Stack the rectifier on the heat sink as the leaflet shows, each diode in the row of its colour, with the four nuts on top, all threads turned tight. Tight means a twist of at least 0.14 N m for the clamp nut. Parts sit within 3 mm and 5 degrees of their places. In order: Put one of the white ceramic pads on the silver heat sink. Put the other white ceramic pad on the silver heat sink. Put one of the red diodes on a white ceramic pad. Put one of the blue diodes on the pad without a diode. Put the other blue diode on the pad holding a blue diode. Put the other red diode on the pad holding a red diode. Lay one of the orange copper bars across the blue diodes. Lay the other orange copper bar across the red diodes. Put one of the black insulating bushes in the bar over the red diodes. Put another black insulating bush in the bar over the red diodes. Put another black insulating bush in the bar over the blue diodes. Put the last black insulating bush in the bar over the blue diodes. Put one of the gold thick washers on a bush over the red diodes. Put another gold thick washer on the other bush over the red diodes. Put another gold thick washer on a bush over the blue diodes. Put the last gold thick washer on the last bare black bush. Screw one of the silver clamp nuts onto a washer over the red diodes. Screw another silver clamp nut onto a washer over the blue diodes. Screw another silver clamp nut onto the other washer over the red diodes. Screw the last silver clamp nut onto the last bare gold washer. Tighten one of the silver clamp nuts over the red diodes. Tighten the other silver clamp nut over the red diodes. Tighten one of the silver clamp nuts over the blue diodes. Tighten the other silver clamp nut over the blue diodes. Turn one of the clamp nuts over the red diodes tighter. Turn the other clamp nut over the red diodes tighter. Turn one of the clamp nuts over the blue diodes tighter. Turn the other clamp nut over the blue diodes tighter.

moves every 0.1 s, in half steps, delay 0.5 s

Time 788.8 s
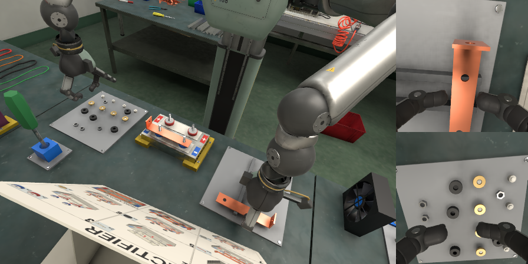C546 R426607381500600500543500590030t500475629i523602629m500523631r477601630e417508450 L551623301500600500457500410030t500525629i523398629m500477631r477399631e603516344

Lt500495500m500505500
hold
Lt500496500m500505500
Lt500500499m500502499r500498498
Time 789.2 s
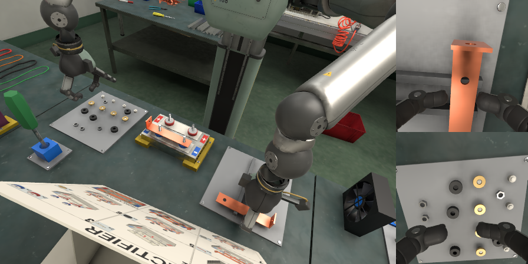C546 R426607381500600500543500590030t500475629i523602629m500523631r477601630e417508450 L551625301500600500457500410030t500525629i523398629m500477631r477399631e603517344

Lt500499498i500502502m500505497r500501500
Lt500497497i500506505m500507496r500504503
Li500508506m500506497r500506505
Lt500495498i500507506m500507498r500507506
Li500506505r500508506
Li500506505
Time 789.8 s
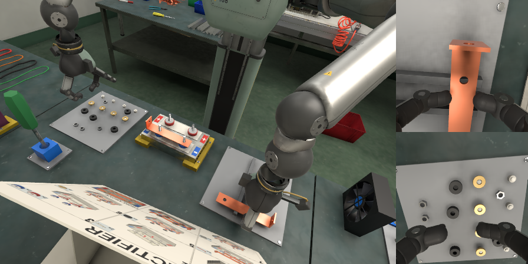C546 R426607381500600500543500590030t500475629i523602629m500523631r477601630e417508450 L551625301500600500457500410022t500521629i523398629m500482631r477400631e603517344

Lt500495498i500506505
Li500507505m500508496
L500498500
L500488500
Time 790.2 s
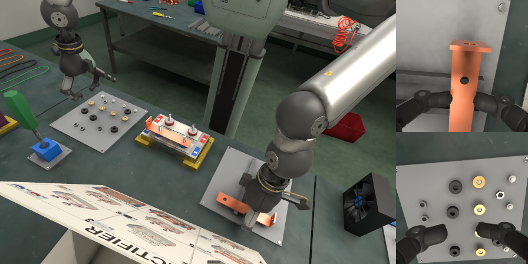C546 R426607381500600500543500590030t500475629i523602629m500523631r477601630e417508450 L551625301500600500457500410022t500521629i523403634m500482630r477403634e602517344

L498474501r500507505
L496452506498500501500r500506504
L494428516
L483418531
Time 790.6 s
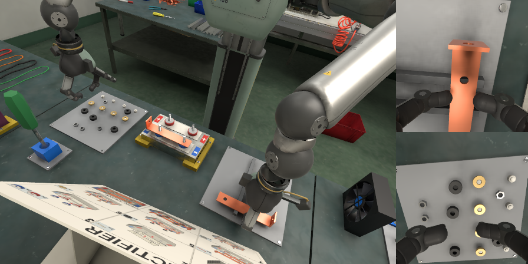C546 R426607381500600500543500590030t500475629i523602629m500523631r477601630e417508449 L551624302500600501457501410021t500521629i523406637m500482631r477404635e602517344

L471422545
L459448561r500502501
L448476577
L443492585
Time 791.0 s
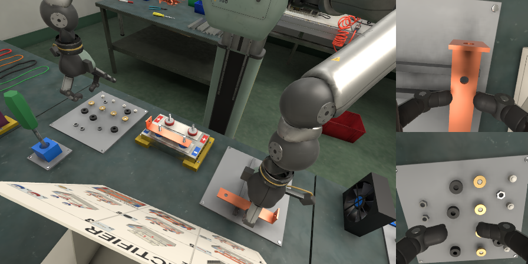C546 R426608381500600500543500590030t500475629i523602629m500523631r477601630e417508450 L551619301500600500457500410021t500521629i523413641m500482631r477411640e604513344

L441496586r500502501
L441498586
L445498585
L444498587r500502501
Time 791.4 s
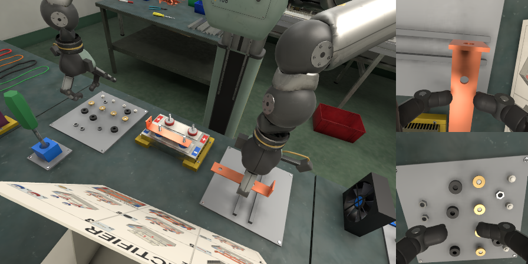C546 R426607381500600500543500590030t500475629i523602629m500523631r477601630e417508450 L545604311500600499457499410021t500521629i523413641m500482631r477413641e605505345

L445498585
L441498586e436486512
L444500583r500502501e432476518
L451504578e435492517
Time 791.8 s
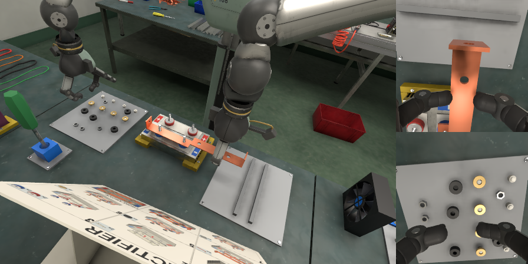C546 R426607381500600500543500590030t500475629i523602629m500523631r477601630e417508450 L532603329500600499457500410021t500521629i523413641m500482631r477416642e599505346

L459510567e446510512
L475514543e462516508
L487516521e480512504
L499510507
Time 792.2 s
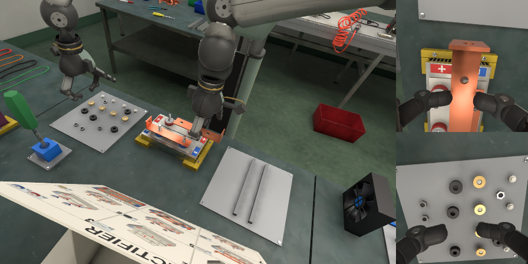C546 R426607381500600500543500590030t500475629i523602629m500523631r477601630e417508449 L519603348500600499457500410021t500521629i523413641m500482631r477417643e587504347

hold
L503496501
hold
hold
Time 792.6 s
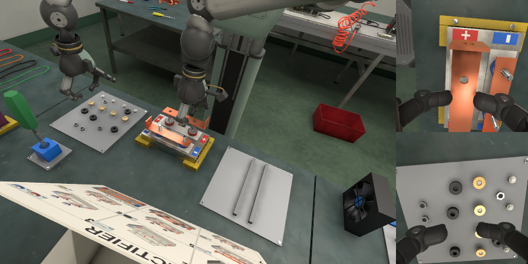C546 R425608381500600500543500590030t500475629i523602629m500523631r477601630e417508449 L509606362501600499457500410021t500521629i523413641m500482631r477419644e576504350

L503502501500502500500
L504506498
L504508498
L504508500
L505508502
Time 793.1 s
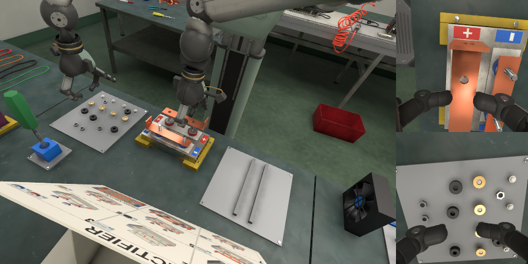C546 R426607381500600500543500590030t500475629i523602629m500523631r477601630e417508450 L509607363500600500457500410021t500521629i523413641m500482631r477419644e575504350

L503508501
L503508501
L503508501
L503508501
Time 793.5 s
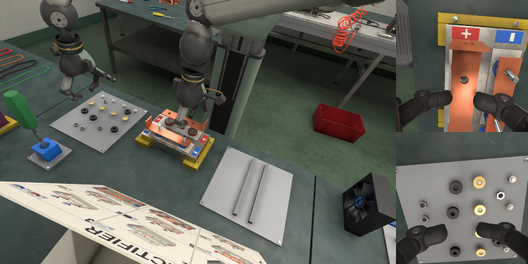C546 R426607381500600500543500590030t500475629i523602629m500523631r477601630e417508450 L509608362501600500456500410021t500521629i523413641m500482631r477419644e575505350

L503508501
L503508501
L503508501
L503508501
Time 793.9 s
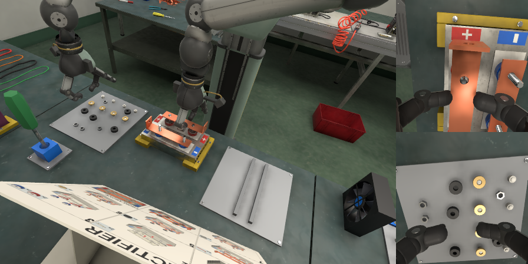C546 R426607381500600500543500590030t500475629i523602629m500523631r477601630e417508450 L509611362501600500456500410021t500521629i523413641m500482631r477419644e575507350

L503506501
L503502501
hold
hold
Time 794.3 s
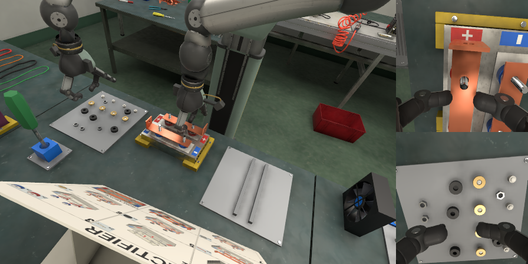C546 R426607381500600500543500590030t500475629i523602629m500523631r477601630e417508450 L509613362501600500456500410021t500521629i523413641m500482631r477419644e574508350

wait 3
L504498500
hold
hold
Lt500496498m500508495r500501500
Lt500498499i500499499m500504498
Lt500500499i500499500m500500501r500499500
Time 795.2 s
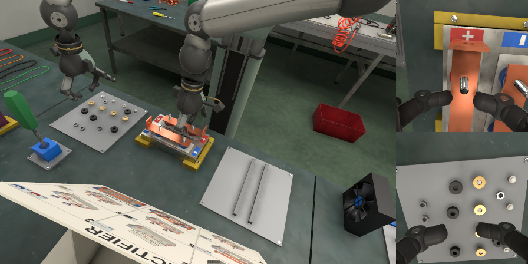C546 R426607381500600500543500590030t500475629i523602629m500523631r477601630e417508450 L509615362501600500456500410021t500521629i523413641m500482631r477419644e574509350

Lt500501500i500499500m500499500r500499500
hold
Lt500502500i500497498m500497500r500498499
L503500501t500502500i500493495m500496500r500489493
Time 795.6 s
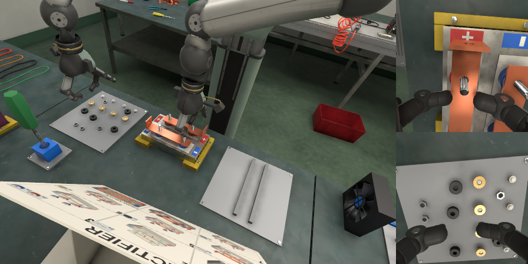C546 R426607381500600500543500590030t500475629i523602629m500523631r477601630e417508450 L509615362500600500456500410021t500521629i523413641m500482631r477419644e574509349

Li500488491r500488493
Li500491493r500488492
R510500502 L503494501r500490492
R521504504500502500500 L503486501i500489491r500493494
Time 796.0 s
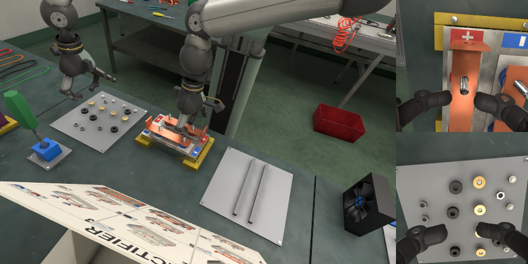C546 R426607381500600500543500590030t500475629i523602629m500523631r477601630e417508450 L509615362501600500456500410022t500522629i523413641m500482631r477418644e574509349

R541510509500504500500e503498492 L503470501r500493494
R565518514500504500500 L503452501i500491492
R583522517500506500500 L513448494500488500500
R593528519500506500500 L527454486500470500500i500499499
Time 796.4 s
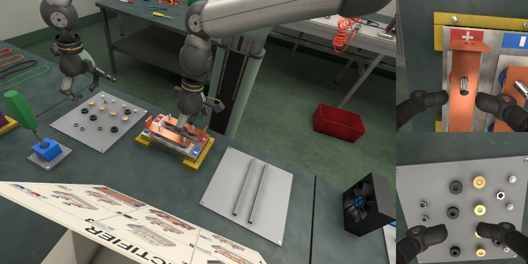C546 R426607381500600500543500590030t500475629i523602629m500523631r477601630e417508450 L509615362501600500456500410028t500523629i523407637m500478631r477406636e574509349

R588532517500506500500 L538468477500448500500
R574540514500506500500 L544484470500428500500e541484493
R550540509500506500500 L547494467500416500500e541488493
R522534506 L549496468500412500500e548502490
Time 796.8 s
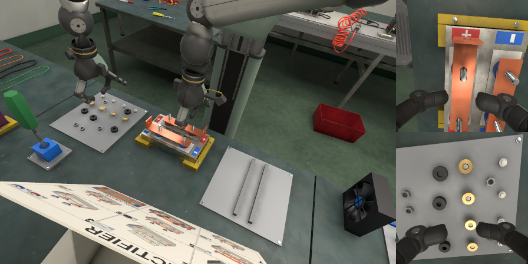C546 R434610383500600500545500589030t500475629i523602629m500523631r477601630e418508448 L509609362500600500456500410028t500524629i523398630m500478631r477399630e575506350

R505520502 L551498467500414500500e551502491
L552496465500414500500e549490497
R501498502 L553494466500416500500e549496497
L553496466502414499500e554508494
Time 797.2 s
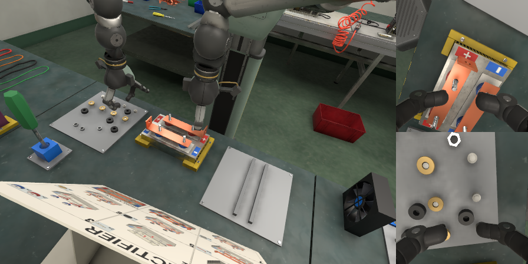C546 R453619386500600500550500587030t500475629i523602629m500523631r477601630e419513443 L517602356500600499500499400028t500524629i523397629m500478631r477398629e584502348

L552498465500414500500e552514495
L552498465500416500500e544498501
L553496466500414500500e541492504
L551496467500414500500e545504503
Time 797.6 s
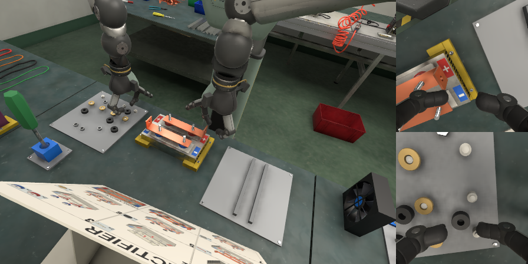C546 R454623387500600500551500586030t500475629i523602629m500523631r477601630e420516441 L528601348501600500562499422028t500524629i523397629m500478631r477398629e595501347

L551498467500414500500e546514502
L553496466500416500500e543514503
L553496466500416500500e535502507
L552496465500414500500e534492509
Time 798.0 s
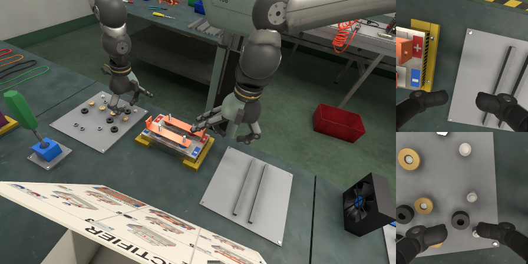C546 R455623387500600500551500586030t500475629i523602629m500523631r477601630e420515441 L540601340500600501597500476028t500524629i523397629m500478631r477398629e607501346

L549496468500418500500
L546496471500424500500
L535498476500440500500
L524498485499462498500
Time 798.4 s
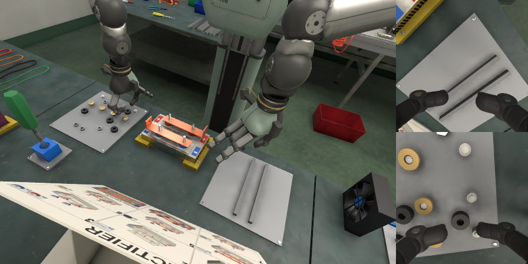C546 R455623387500600500551500586030t500475629i523602629m500523631r477601630e420516441 L551600332500600501591500541028t500524629i523397629m500478631r477398629e618503347

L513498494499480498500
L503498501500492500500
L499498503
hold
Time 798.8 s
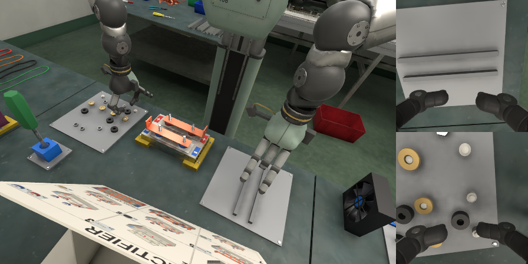C546 R455623387500600500551500586030t500475629i523602629m500523631r477601630e420516441 L560600326499600501557500582028t500524629i523397629m500478631r477398629e627504349

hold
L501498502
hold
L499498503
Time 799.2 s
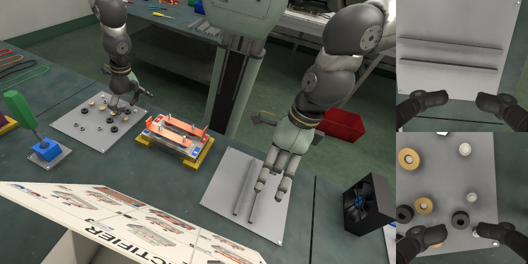C546 R455623387500600500551500586030t500475629i523602629m500523631r477601630e420516441 L564600323500600501540499592028t500524629i523397629m500478631r477398629e629505350

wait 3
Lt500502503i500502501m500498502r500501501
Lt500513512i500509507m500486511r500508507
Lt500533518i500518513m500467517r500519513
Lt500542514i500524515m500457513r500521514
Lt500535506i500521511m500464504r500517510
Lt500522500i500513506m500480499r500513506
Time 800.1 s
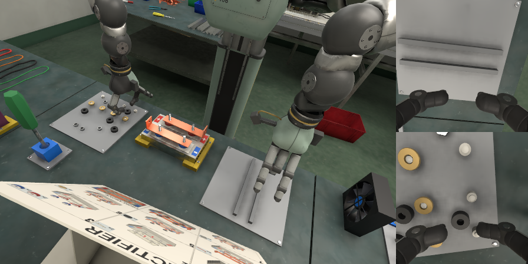C546 R455623387500600500551500586030t500475629i523602629m500523631r477601630e420516441 L564600323500600501540500592028t500524629i523398629m500478631r477398629e629505350

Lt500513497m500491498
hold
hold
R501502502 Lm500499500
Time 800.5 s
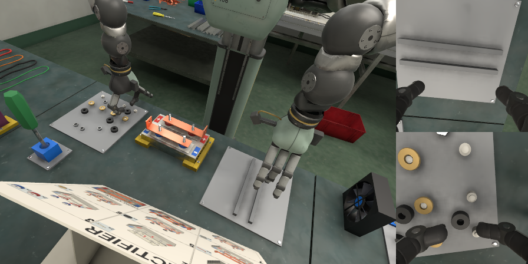C546 R455623387500600500551500586030t500475629i523602629m500523631r477601630e420516441 L564600323500600501540499592100t500557648i523417643m500440649r477416642e629505350

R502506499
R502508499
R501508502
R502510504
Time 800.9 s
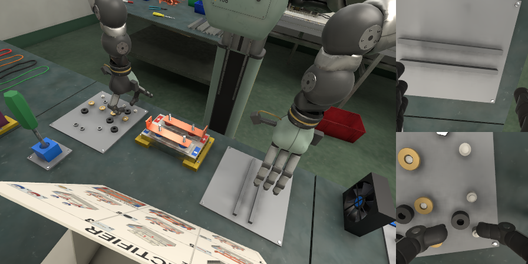C546 R455623387500600500551500586030t500475629i523602629m500523631r477601630e420516441 L564600323500600501540499592126t500574646i523426647m500427647r477426647e629505350

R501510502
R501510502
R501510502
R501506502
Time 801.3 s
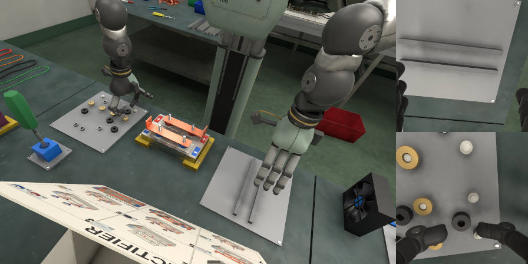C546 R455625386500600500551500586030t500475629i523602629m500523631r477601630e420516440 L564600323500600501540499592126t500575645i523426647m500426647r477426647e629505350

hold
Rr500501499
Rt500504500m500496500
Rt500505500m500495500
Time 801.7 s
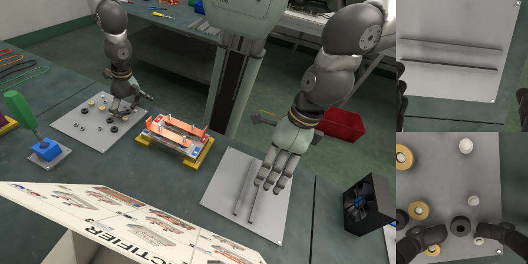C546 R455627386500600500551500586030t500475629i523602629m500523631r477601630e420518440 L564600324500600501540500592126t500575645i523426647m500426647r477426647e629505350

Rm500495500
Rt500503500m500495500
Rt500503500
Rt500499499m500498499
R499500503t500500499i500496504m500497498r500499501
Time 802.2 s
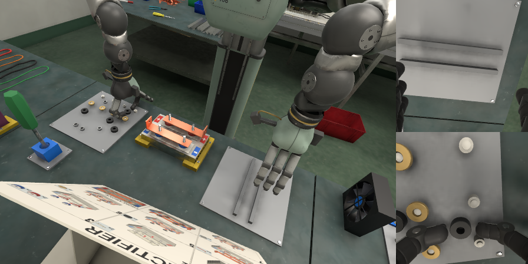C546 R455628386500600500551500586029t500476629i523602629m500522631r477601631e420518440 L564600323500600501540500592126t500575645i523426647m500426647r477426647e629505350

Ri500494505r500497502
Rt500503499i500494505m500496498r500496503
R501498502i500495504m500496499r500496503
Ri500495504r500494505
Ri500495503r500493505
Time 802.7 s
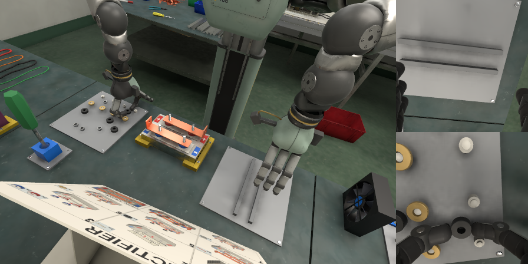C546 R455628386500600500551500586020t500480629i523602629m500517631r477601631e420518440 L564600323500600501540500592126t500575645i523426647m500426647r477426647e629505350

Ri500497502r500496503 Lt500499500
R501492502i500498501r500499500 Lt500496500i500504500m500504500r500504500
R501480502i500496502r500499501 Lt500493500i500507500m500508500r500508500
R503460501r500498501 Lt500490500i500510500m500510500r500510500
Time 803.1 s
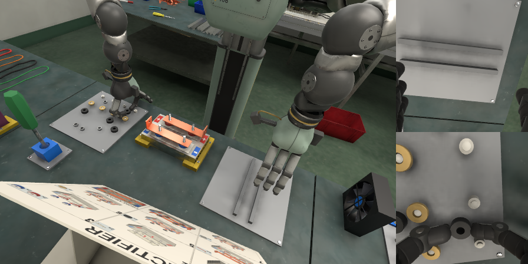C546 R455628386500600500551500586019t500479629i523596635m500516630r477597634e420518440 L564600323500600501540499592126t500575645i523426647m500426647r477426647e629505350

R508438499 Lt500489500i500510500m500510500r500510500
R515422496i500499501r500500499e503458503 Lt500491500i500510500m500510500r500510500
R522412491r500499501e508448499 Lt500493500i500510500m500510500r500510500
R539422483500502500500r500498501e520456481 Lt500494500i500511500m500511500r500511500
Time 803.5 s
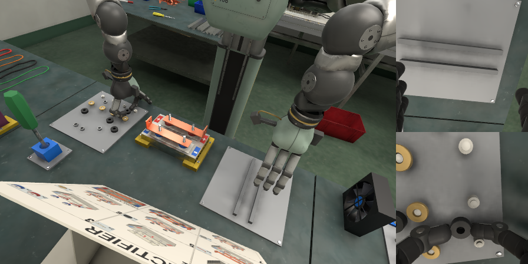C546 R455627386500600500551500586019t500480629i523592638m500516631r477592638e420518440 L564600323500600501540499592126t500574645i523427647m500427647r477427647e629505350

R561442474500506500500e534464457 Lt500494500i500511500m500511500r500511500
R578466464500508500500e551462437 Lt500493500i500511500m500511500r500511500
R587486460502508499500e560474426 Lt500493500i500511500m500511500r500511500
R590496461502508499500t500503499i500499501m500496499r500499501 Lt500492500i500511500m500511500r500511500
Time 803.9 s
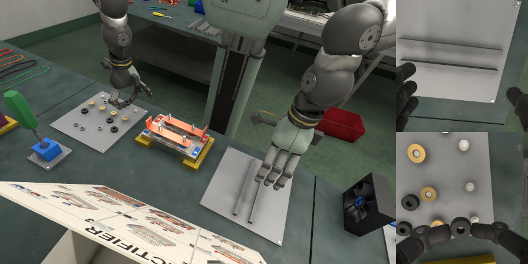C546 R456615386500600500551500586019t500480629i523588640m500516631r477590639e420511442 L563600324500600501540499592105t500562645i523440647m500440647r477440647e629505350

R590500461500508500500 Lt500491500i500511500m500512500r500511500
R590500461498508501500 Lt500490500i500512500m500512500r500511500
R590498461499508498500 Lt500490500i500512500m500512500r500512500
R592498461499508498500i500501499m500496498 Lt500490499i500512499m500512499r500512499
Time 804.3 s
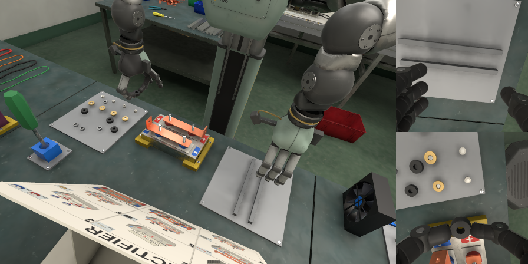C546 R466602381500600499553501585019t500480629i523588640m500516631r477588640e427502434 L563600324500600501540500592087t500556646i523451647m500451647r477451647e629505350

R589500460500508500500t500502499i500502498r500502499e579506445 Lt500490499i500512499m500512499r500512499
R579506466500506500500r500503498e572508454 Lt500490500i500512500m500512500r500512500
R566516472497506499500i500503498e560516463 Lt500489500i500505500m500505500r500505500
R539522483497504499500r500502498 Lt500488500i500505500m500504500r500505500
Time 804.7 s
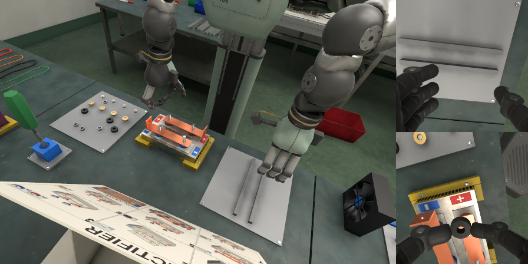C546 R489602371499600500559500581019t500480629i523587641m500516631r477587641e441502419 L564600323500600501540499592063t500547646i523466647m500466647r477466647e629505350

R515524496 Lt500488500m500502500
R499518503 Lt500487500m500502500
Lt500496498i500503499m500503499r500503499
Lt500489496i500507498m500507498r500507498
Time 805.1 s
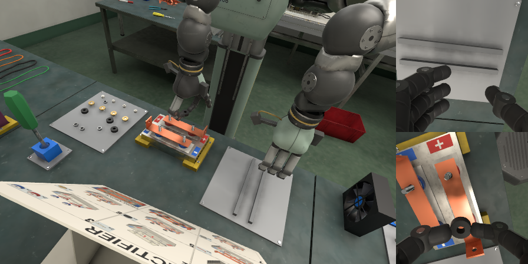C546 R509602362500600501564500577019t500480629i523588640m500516631r477588640e457503407 L564600323500600501540500592038t500536645i523480647m500480646r477480647e629505350

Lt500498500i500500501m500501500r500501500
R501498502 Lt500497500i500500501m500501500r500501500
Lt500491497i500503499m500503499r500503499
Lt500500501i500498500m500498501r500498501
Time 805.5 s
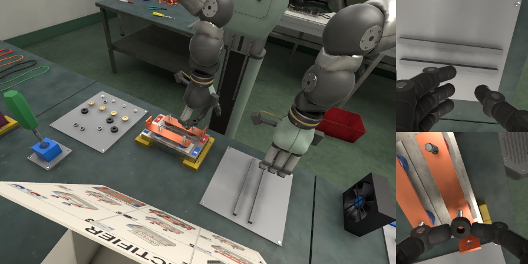C546 R514607359500600500565500576019t500480629i523590638m500516631r477590639e462507403 L564600323500600501540500592023t500524645i523484647m500484647r477484647e629505350

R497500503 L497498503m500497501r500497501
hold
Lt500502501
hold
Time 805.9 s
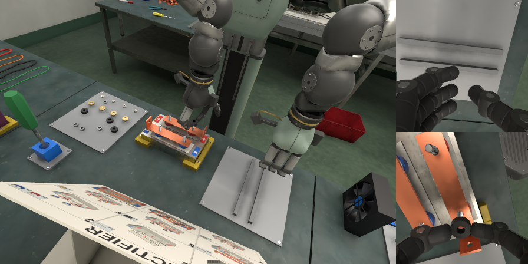C546 R514607359500600500565500576019t500480629i523590638m500516631r477590638e462507404 L564600323500600501540500592012t500517644i523487647m500487646r477487646e629505350

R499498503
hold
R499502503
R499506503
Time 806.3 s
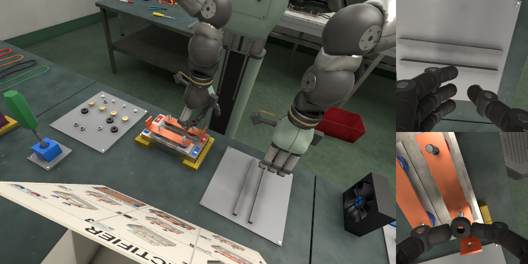C546 R514608359500600500565500576019t500480629i523590638m500516631r477590638e462507404 L563600323500600501540500592013t500516645i523485646m500486646r477486646e629505350

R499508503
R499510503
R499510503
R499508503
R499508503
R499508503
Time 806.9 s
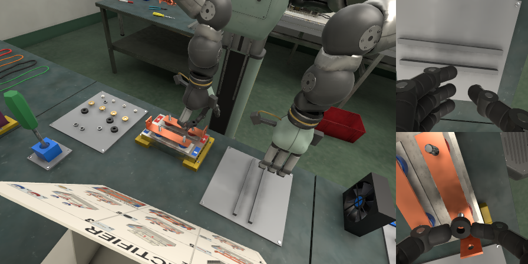C546 R513608359500600500565500576019t500480629i523590638m500516631r477590638e462508403 L563600323500600501540500592013t500516645i523485646m500485647r477485647e629505349

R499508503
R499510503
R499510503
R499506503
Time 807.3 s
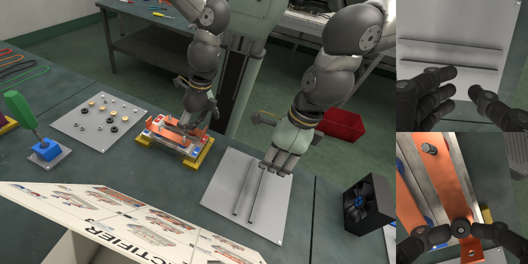C546 R513611359500600500565500576019t500480629i523590638m500516631r477590638e462509403 L563600323500600501540499592013t500516645i523485646m500485647r477485647e629505350

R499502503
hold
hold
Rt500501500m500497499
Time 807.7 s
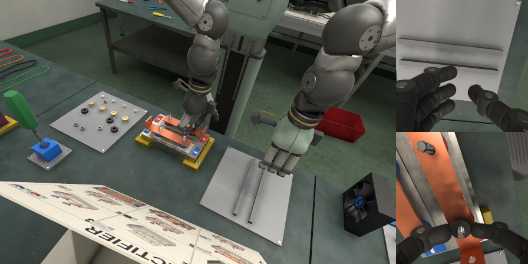C546 R513614359500600500565500576019t500480629i523590638m500516631r477590638e462511403 L563600323500600501540500592013t500516645i523485646m500485647r477485647e629505349

Rm500499500
Rt500499500m500501500
hold
Rt500499500m500501500
Rt500498500m500501500
Rt500497500m500503500
hold
Rt500499500
hold
Rt500501500
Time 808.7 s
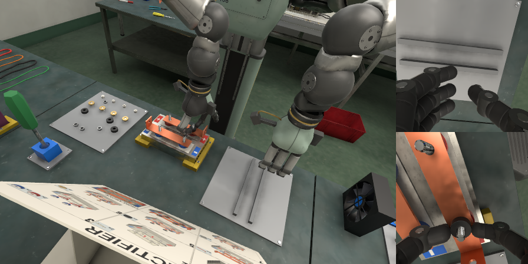C546 R513614359500600500565500576021t500479629i523590638m500517631r477590638e462511403 L563600323500600501540500592013t500516645i523485646m500485647r477485647e629505349

R499492503
R499480503
R499464503i500505497m500501500r500505497
R493452503t500499500i500508494m500502500r500508494
R467452505500504500500t500498500i500509493m500503500r500509494
R439462509500506500500i500507494r500508494
R414478508500506500500i500505496
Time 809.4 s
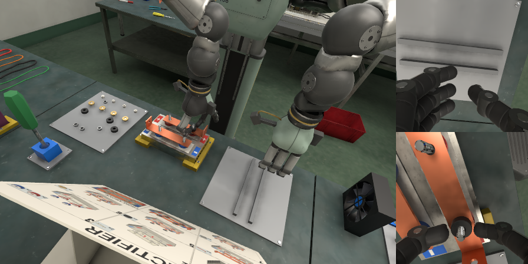C546 R513614359500600500565500576025t500477629i523590638m500520631r477590638e462511403 L563600323500600501540499592013t500516645i523485646m500485647r477485647e629505349

R404494509500508500500r500502498
R397500509500510500500e445496539
R398500511500510500500r500502498e451496538
R400500510500508500500e454498539
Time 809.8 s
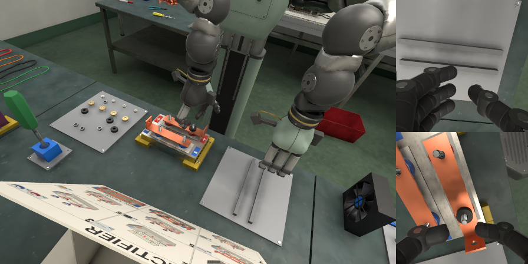C546 R510605359500600500566500575027t500477629i523597634m500522631r477597633e459506405 L564600323500600501540500592013t500516645i523485646m500485647r477485647e629505350

R400500510500508500500
R397502509500510500500
R402512509500510500500
R414538508501506502500
